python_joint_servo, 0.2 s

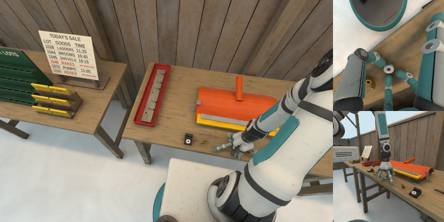R joints 23 31 140 0 9 -23, 354 -124 4, -1 0 -100, 100 0 -1, 33, tips 0 -24 132, 113 -37 129, 15 20 132, -15 20 133, -113 -37 129. Torso joints 751. Base. Camera 10 199 833, 52 10 -85, 20 -98 0
arm.servo_j([0.401, 0.547, 2.435, 0.000, 0.164, -0.401])
arm.gripper.move(0.033)
arm.move_thumb(0.000, -0.024, 0.132)
arm.move_index(0.113, -0.037, 0.129)
arm.move_middle(0.015, 0.020, 0.132)
arm.move_ring(-0.015, 0.020, 0.133)
arm.move_little(-0.113, -0.037, 0.129)
torso.move(0.751)
base.move(0.000, 0.000, 0.000)

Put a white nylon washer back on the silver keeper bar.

arm.servo_j([0.401, 0.566, 2.430, 0.000, 0.147, -0.401])
arm.gripper.move(0.034)
arm.move_thumb(0.000, -0.025, 0.132)
